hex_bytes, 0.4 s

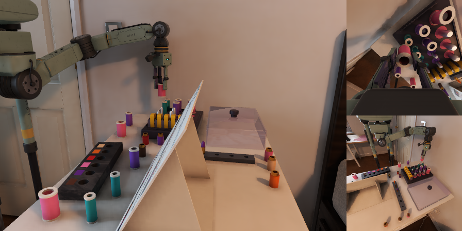R -55 208 1206, -1 100 0, 68 1 -73, 35. Base. Camera 377, 0 28 96, 100 1 0

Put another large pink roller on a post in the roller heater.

944C6C7F97F37F5544C93800800800
